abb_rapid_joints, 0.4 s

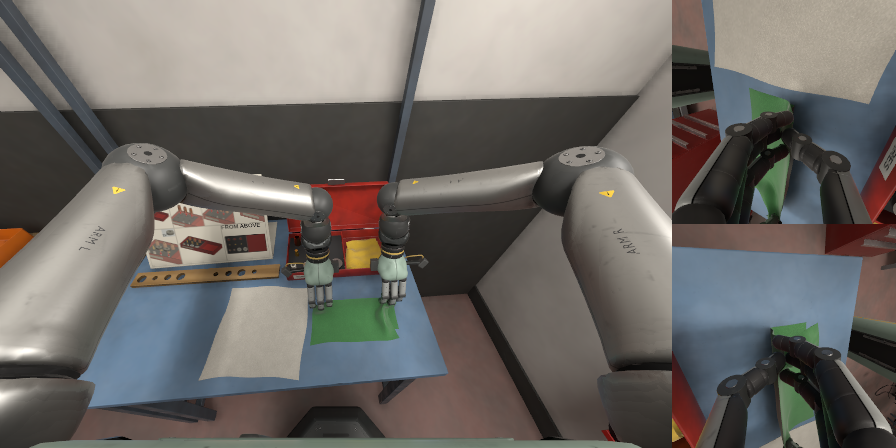R joints 98 23 -121 93 -72 26 -28, 443 -153 60, -39 -3 -92, -92 -8 39, 0, tips 0 -7 145, 23 -3 144, 0 9 148, -23 0 145. L joints 97 12 -119 91 -65 29 -7, 429 43 60, -39 -3 -92, 92 8 -39, 0, tips 0 7 145, 23 1 145, 0 -10 148, -23 0 146. Torso joints 791. Base. Head 0 45. Camera 138 -1 670, 70 0 -71, 0 -100 0
T_ROB_R: MoveAbsJ [97.7,22.7,-121.4,93.2,-71.8,25.9,-28.0], vmax, fine, tool0;
T_ROB_R: g_MoveTo 0.0;
T_ROB_R: Set_thumb [0.0,-7.2,145.0];
T_ROB_R: Set_index [23.0,-2.7,144.4];
T_ROB_R: Set_middle [0.0,9.1,148.1];
T_ROB_R: Set_ring [-23.0,0.2,145.5];
T_ROB_L: MoveAbsJ [96.8,11.6,-119.3,90.8,-64.9,28.7,-6.7], vmax, fine, tool0;
T_ROB_L: g_MoveTo 0.0;
T_ROB_L: Set_thumb [0.0,6.9,145.0];
T_ROB_L: Set_index [23.0,0.8,145.1];
T_ROB_L: Set_middle [0.0,-9.7,148.4];
T_ROB_L: Set_ring [-23.0,0.2,145.9];
Set_torso [791.3];
Set_base [0.0,0.0,0.0];
Set_head [0.0,45.0];

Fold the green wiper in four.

T_ROB_R: MoveAbsJ [95.2,18.0,-123.8,83.2,-72.7,30.6,-33.8], vmax, fine, tool0;
T_ROB_R: Set_thumb [0.0,2.2,140.5];
T_ROB_R: Set_index [23.0,-3.3,144.7];
T_ROB_R: Set_middle [0.0,-0.4,144.4];
T_ROB_R: Set_ring [-23.0,-2.1,144.6];
T_ROB_L: MoveAbsJ [94.6,8.6,-122.0,82.3,-65.1,33.5,-12.3], vmax, fine, tool0;
T_ROB_L: Set_thumb [0.0,-2.1,141.0];
T_ROB_L: Set_index [23.0,0.9,145.1];
T_ROB_L: Set_middle [0.0,-0.3,145.0];
T_ROB_L: Set_ring [-23.0,3.8,144.0];
Set_base [-0.1,0.0,0.0];
